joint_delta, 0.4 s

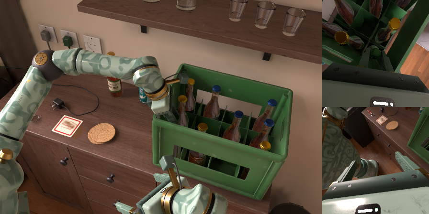R joints 98 24 -48 95 -95 111 -62, 447 -9 1114, -34 69 -64, 93 34 -12, 110. L joints -40 141 65 84 -92 79 -9, 649 212 1056, 38 -20 -90, -45 -89 0, 30. Torso joints 204. Camera 353 -314 1750, 29 62 -73, 91 -41 1

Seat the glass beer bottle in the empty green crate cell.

L500501499499501499500515
